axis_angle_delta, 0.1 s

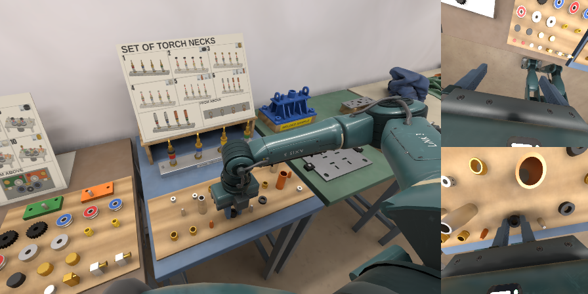R 358 -185 822, 0 0 -100, -2 -100 0, 23. L 314 364 1067, 0 0 -100, 0 -100 0, 110. Base. Head -24 41. Camera 106 -34 1312, 69 -31 -65, -41 -91 0

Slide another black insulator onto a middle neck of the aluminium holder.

right position: 0.2 -0.1 1.7; gripper: 1.4
left position: 0.0 0.0 0.0
base: 0.0 0.0 0.0
